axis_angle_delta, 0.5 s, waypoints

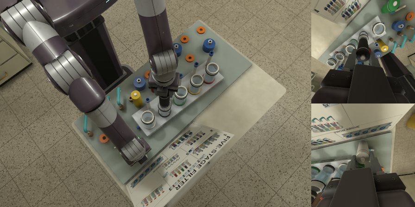R 586 -211 979, 0 0 -100, -4 -100 0, 40. L 502 2 1127, 0 1 -100, -78 -62 -1, 40. Base. Camera 716 -197 1854, -27 19 -95, 67 74 -4

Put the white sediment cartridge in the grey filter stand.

right position: 0.0 0.0 0.0; gripper: 3.0
left position: 0.0 0.1 -4.1; rotation: -0.84 0.54 0.00 0.5; gripper: 3.0
base: 0.0 0.0 0.0
